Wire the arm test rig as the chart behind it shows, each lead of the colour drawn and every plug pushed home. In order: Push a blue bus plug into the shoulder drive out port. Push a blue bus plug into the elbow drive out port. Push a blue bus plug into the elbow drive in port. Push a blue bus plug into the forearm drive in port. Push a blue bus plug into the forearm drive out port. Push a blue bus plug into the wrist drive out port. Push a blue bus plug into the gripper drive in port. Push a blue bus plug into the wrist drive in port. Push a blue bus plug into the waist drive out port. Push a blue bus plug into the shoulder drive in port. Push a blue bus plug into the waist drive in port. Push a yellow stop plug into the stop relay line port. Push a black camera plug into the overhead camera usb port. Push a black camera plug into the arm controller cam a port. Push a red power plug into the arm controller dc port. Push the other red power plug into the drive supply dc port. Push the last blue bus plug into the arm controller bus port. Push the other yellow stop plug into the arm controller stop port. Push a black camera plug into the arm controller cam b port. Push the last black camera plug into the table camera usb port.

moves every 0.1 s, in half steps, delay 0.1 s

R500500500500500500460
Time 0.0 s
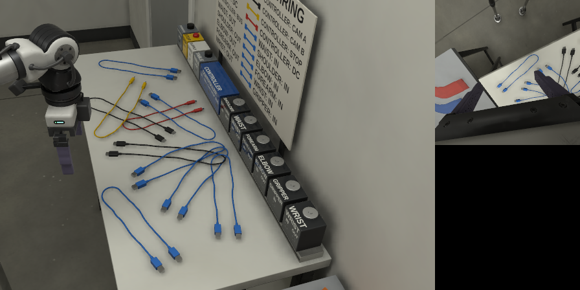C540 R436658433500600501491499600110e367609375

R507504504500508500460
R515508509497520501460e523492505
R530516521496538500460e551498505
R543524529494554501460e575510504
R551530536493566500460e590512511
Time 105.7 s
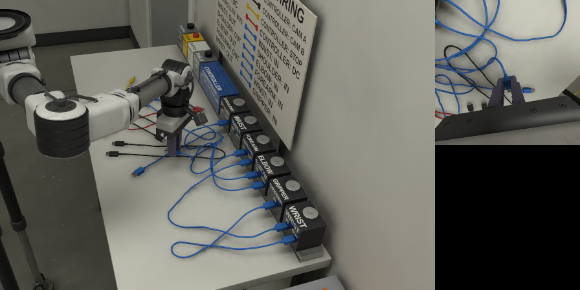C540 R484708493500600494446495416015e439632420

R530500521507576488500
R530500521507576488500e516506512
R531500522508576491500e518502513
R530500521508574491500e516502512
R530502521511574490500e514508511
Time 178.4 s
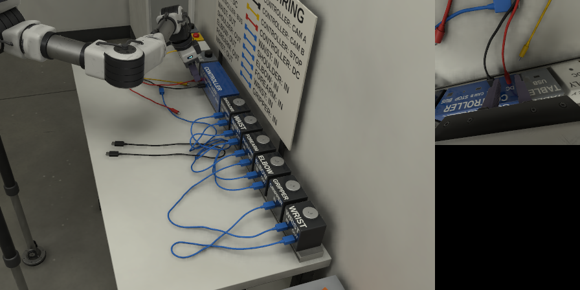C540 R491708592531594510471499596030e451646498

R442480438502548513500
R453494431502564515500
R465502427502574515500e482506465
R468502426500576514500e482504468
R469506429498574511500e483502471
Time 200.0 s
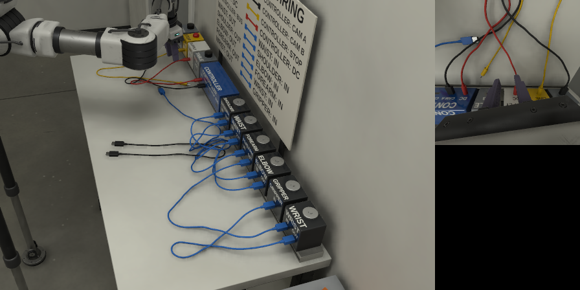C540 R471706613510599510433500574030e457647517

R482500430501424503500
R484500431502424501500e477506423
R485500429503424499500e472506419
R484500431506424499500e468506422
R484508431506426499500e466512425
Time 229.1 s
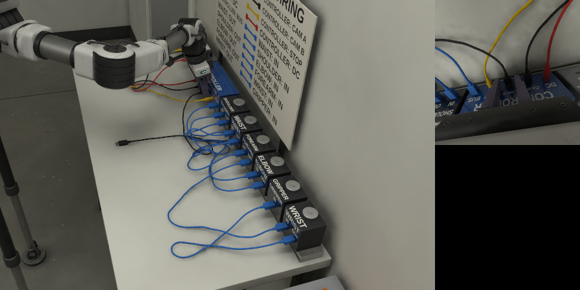C540 R501714575521597507468500595030e448642491

R481464493500498500500
R454456479497488501500
R434468466492474502500e472472454
R435482457486452503500e468470452
R447494456482434506500e471476459
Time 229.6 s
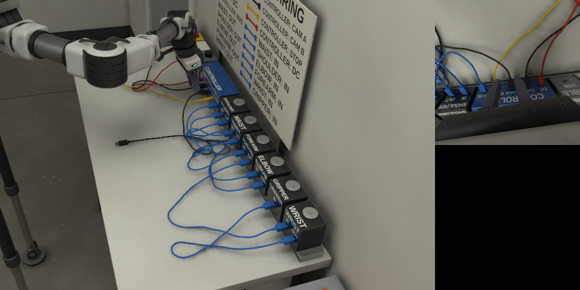C540 R490706570520598506452504588030e443636483

R457502455481424507500e474482465
R458502453483422508500e473486464
R460502454486422508500e472486466
R460500454486420508500
R459500456488420509500
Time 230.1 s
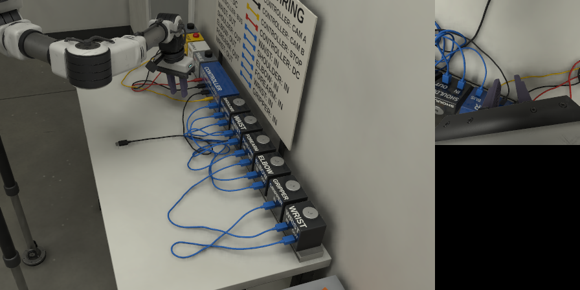C540 R479706558511599504408509538030e436633474

R460500454488422509500
R459500456490422508500e470490469
R460500454492420509500e468488471
R460500454494420510500e467492470
R460502454494422510500e467498470
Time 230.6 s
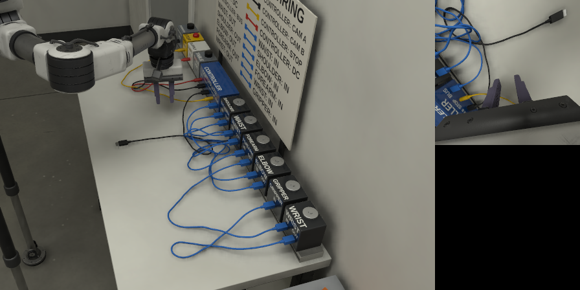C540 R469706547502600500405502470030e428631467

R459500456495422511500e467496473
R459500456497420512500e466498472
R460500454499420513500e464504471
R460500454500420512500e461502471
R460500454502422513500e462502474
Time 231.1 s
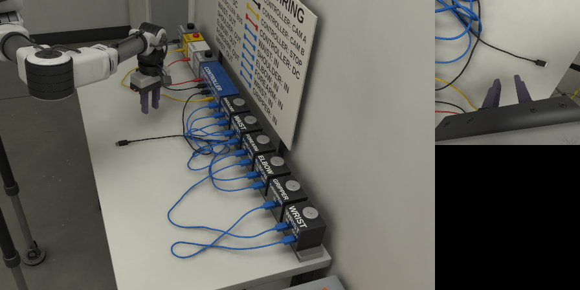C540 R459706536494600497445494417030e419631459

R459500456503422514500e463500477
R459500456505422515500
R460500454506422513500
R461504457506424513500
R464512459506430513500e465510481
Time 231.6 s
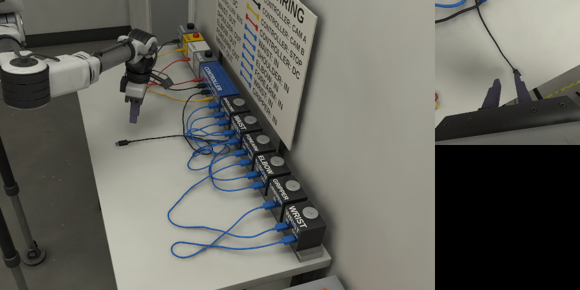C540 R449706525485599495509496401030e408633453

R475528473505448510500e480510490
R487536483503470507500
R494528494502488504500
hold
R500500500500500500500
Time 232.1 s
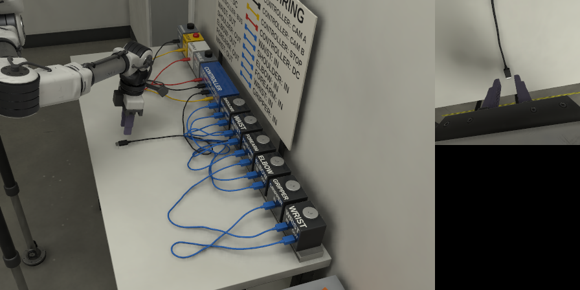C540 R445712521482598494535500406030e406635451

hold
hold
R498514499
R496528500
R494546499500502500500
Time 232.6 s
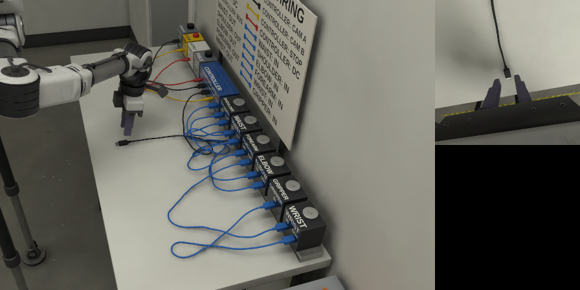C540 R445714520482598493535500406030e406637451

R491552499
R492548497
R494534499
R497518498
hold
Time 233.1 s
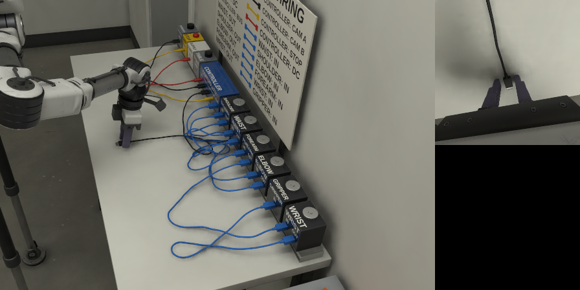C540 R443724520482598493534500406030e406642451

hold
R498502499499500502470
hold
hold
hold
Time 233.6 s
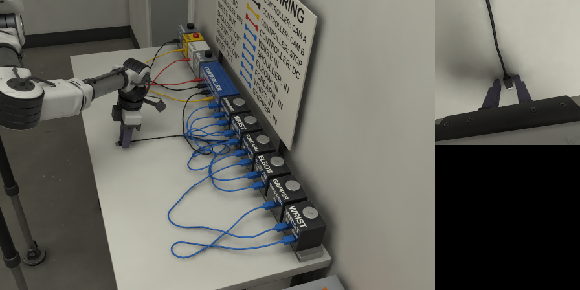C540 R443724520481598493534500406030e406642451

hold
hold
R501500498
R504484500
R509460505e507474504
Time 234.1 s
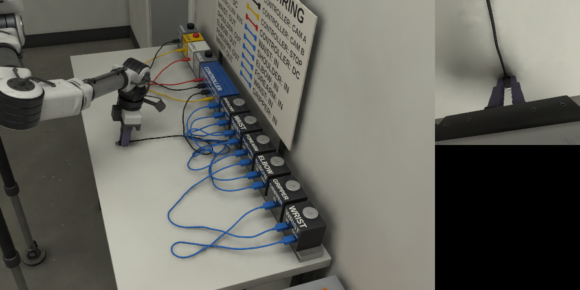C540 R443723520481598493534500406015e406642451

R512432522498502499500e516460508
R518418539499508497500e531456519
R523428559497530493500
R527448571495554490500
R527468573493570489500
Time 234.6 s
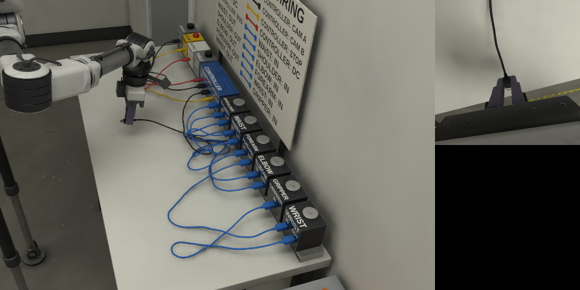C540 R448707531484599494515496401015e414633456

R526480572494574487500e556482542
R525486570494576487500e554480543
R527488571495578485500e551478543
R528488569497578486500e548484544
R527490571498578487500e547488546
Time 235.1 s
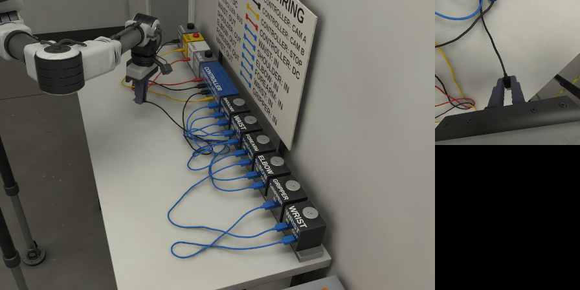C540 R455703548492600497451493413015e428629467

R525490570500578488500e544488546
R525492570502578489500e544490551
R525496570503578488500e541488549
R527498571505578489500e540492553
R526500568505578489500e539496555
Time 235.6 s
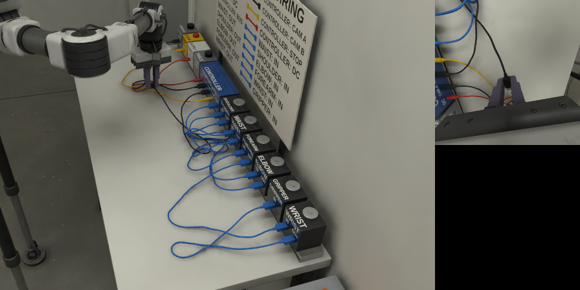C540 R461701566501600500407501462015e439626479

R526502568506578490500e536496555
R525506570508578491500e535498557
R527508571510578492500e534502556
R525510570511578493500e531506557
R525512570512578491500e530510558
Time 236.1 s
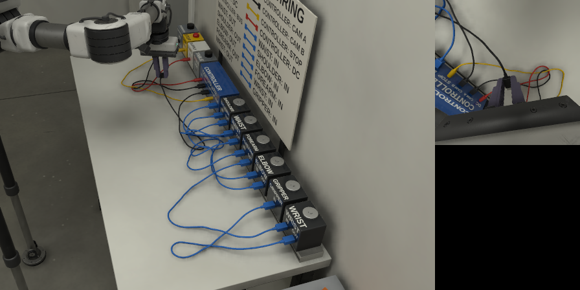C540 R467702582508600503403507522015e446626491

R525514570514578492500e527510559
R527514571516578493500
R525516570516578493500
R528516569518576494500
R533522565517568496500e519524557
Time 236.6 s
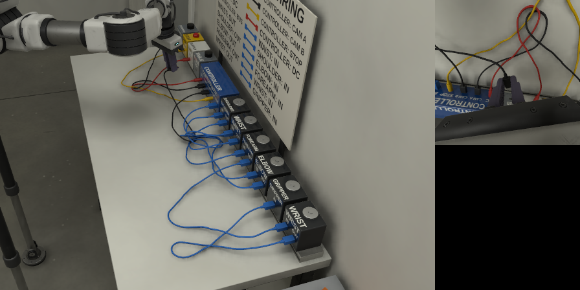C540 R474706601518598506444505582015e454631509

R540532557514556497500e516526557
R539536540509534496500
R532532524506516499500
R518520509503504499500
hold
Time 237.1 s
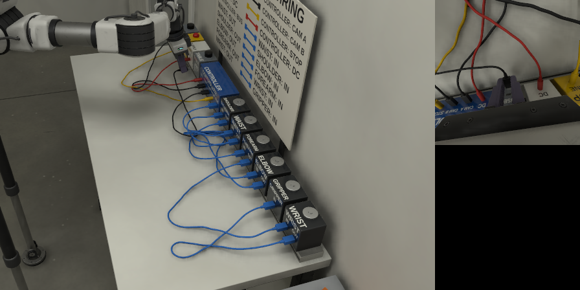C540 R483714610521598507468500595015e457637518

hold
R500498500
hold
hold
R500500500
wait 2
R512500496
R523498493
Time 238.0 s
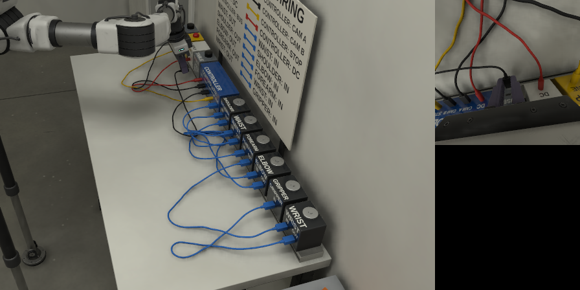C540 R483714609521597507468500595015e457637517

R525498494
R519500500
R516500505
R517500506
R519500507
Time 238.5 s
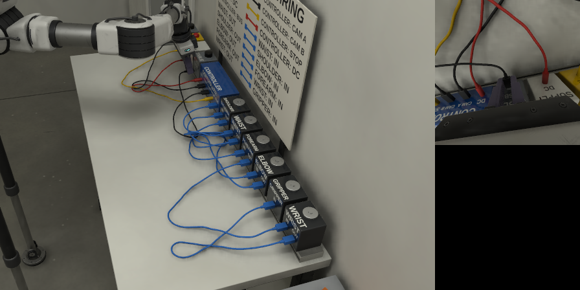C540 R488714609520598507468500595015e457638518

R524500508e502494513
Re501492510
hold
R512500503
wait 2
R506500501
R501500498
